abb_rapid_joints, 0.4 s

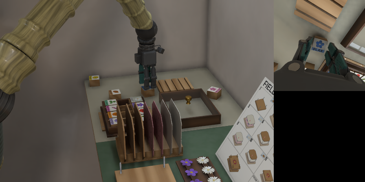R joints 126 -1 14 84 -15 -45 48, 847 -87 59, -1 0 -100, -47 -88 0, 51. Torso joints 634. Base. Camera -394 -1237 832, 64 63 -43, 69 -73 -4
MoveAbsJ [126.5,-0.9,14.1,84.3,-15.3,-44.5,48.4], vmax, fine, tool0;
g_MoveTo 50.7;
Set_torso [633.5];
Set_base [0.0,0.0,0.0];

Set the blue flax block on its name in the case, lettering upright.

MoveAbsJ [126.1,-1.1,13.9,84.4,-15.4,-43.8,48.4], vmax, fine, tool0;
